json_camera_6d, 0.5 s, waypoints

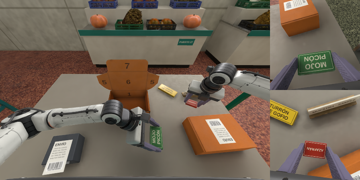R 335 72 556, 11 49 86, 89 33 -31, 60. L 100 212 433, 66 56 51, -11 74 -67, 95. Base. Head 0 48. Camera 554, 0 -67 -74
{"right": {"position": [0.335, 0.072, 0.556], "rotation": [0.438, -0.804, 0.402, 0.892, 0.333, -0.306], "gripper": 0.060}, "left": {"position": [0.100, 0.212, 0.433], "rotation": [0.743, -0.385, -0.547, -0.109, 0.737, -0.667], "gripper": 0.095}, "base": [0.000, 0.000, 0.000], "head": [0.001, 0.836]}

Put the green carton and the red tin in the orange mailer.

{"right": {"position": [0.195, 0.036, 0.516], "rotation": [0.010, -0.883, 0.469, 1.000, 0.006, -0.010], "gripper": 0.059}, "left": {"position": [0.033, 0.116, 0.467], "rotation": [0.663, -0.699, -0.268, 0.459, 0.662, -0.593], "gripper": 0.093}, "base": [0.000, 0.000, 0.000], "head": [0.001, 0.836]}
